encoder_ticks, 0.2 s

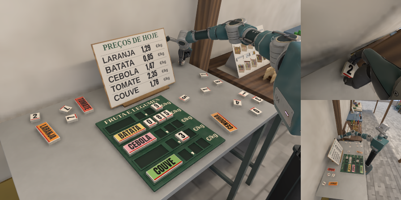R joints 71 77 -97 47 64 -61 89, 382 -784 908, 1 0 -100, -25 -97 0, 42, tips 15 19 124, 24 75 125, 6 76 125, -10 40 63, -21 39 57. Torso joints 751. Base. Camera 450 584 1536, 8 -81 -58, -99 -12 3
2852,2927,949,2579,2780,1351,3062,42,15,19,124,24,75,125,6,76,125,-10,40,63,-21,39,57,751,0,0,2048

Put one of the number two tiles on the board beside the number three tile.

2882,2970,964,2648,2750,1308,3070,26,16,32,122,23,67,124,6,68,123,-10,41,60,-21,39,55,751,0,0,2048
